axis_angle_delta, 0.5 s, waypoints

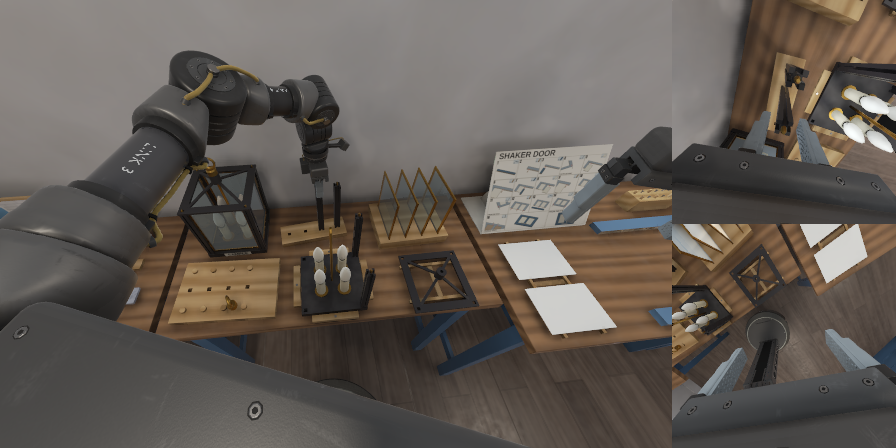R 428 -309 506, 0 0 -100, 0 -100 0, 110. L 658 211 228, 0 0 -100, -89 -45 0, 38. Base. Head 14 52. Camera 123 18 773, 60 15 -79, 25 -97 0

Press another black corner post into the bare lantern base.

left position: 0.0 0.0 -5.4; rotation: -0.11 -0.97 -0.21 0.1
base: 0.0 0.0 0.0
